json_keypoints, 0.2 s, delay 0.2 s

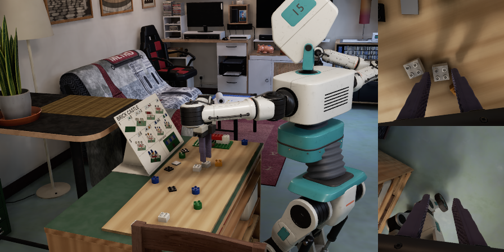R 280 -370 194, 0 0 -100, -63 -78 0, 44. L 382 293 58, 0 0 -100, 33 -94 0, 40. Base. Camera -897 1406 803, 74 -59 -33, -64 -77 -4
{"right": {"points": [280.2, -369.8, 314.3, 300.1, -345.4, 194.2, 260.1, -394.7, 194.4]}, "left": {"points": [382.1, 292.6, 177.8, 392.3, 264.0, 57.9, 372.3, 321.0, 57.8]}, "base": [0.0, 0.0, 0.000]}

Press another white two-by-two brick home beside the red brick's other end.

{"right": {"points": [280.5, -369.7, 314.1, 300.4, -345.3, 194.0, 260.4, -394.7, 194.2]}, "left": {"points": [382.1, 293.5, 155.1, 392.2, 265.0, 35.1, 372.2, 321.9, 35.1]}}
